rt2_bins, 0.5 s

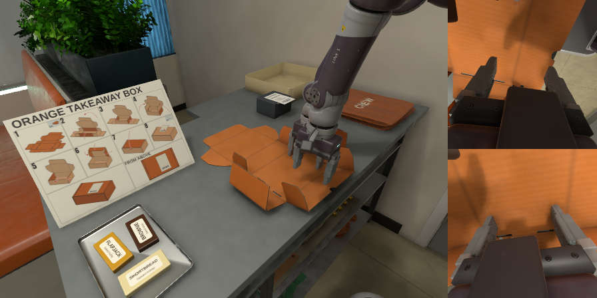R 489 -76 16, 0 7 -100, 100 -2 0, 93. L 409 28 66, 3 0 -100, -100 1 -3, 82. Base. Camera 174 531 498, 64 -53 -56, -67 -74 -7

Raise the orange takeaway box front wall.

0 129 128 141 128 128 128 0 129 127 142 128 127 126 0 128 128 128
